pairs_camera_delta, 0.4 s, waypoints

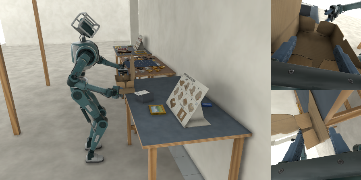R -131 16 2020, 43 -3 90, -10 99 8, 55. L -126 -169 2405, 16 44 -88, -99 7 -14, 81. Base. Camera 1567, -2 -94 -34

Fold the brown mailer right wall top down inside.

R: position x=-4 y=+73 z=+34 rotation rx=+5.1 ry=+4.2 rz=-8.0 | L: position x=-4 y=+12 z=+5 rotation rx=+0.8 ry=+0.3 rz=+0.2 grip=+1 | base forward=+0 left=+0 turn_left=+0.0
